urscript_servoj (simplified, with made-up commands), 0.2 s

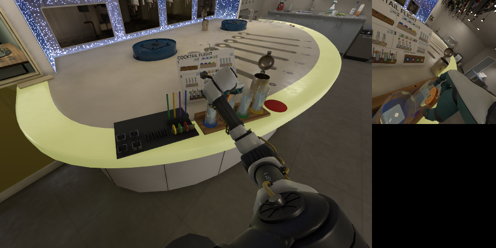R joints 30 43 88 -5 -91 54, 483 -616 174, 9 -24 -97, 35 -90 25, 42, tips 15 8 124, 15 86 126, 6 44 67, -10 41 60, -22 40 54. Torso joints 405. Base. Head -35 41. Camera 64 -55 595, 60 -43 -67, -58 -81 0
servoj([0.5190, 0.7440, 1.5273, -0.0842, -1.5813, 0.9503])
rq_move(143)
set_thumb([0.015, 0.008, 0.124])
set_index([0.015, 0.086, 0.126])
set_middle([0.006, 0.044, 0.067])
set_ring([-0.010, 0.041, 0.060])
set_little([-0.022, 0.040, 0.054])
set_torso([0.405])
set_base([0.000, 0.000, 0.0000])
set_head([-0.6194, 0.7222])

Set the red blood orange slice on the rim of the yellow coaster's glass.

servoj([0.5304, 0.7450, 1.5323, -0.0837, -1.5938, 0.9413])
set_thumb([0.015, 0.007, 0.124])
set_index([0.016, 0.085, 0.126])
set_middle([0.007, 0.044, 0.073])
set_ring([-0.010, 0.039, 0.064])
set_little([-0.021, 0.039, 0.058])
set_base([0.000, 0.000, 0.0002])
set_head([-0.6174, 0.7217])
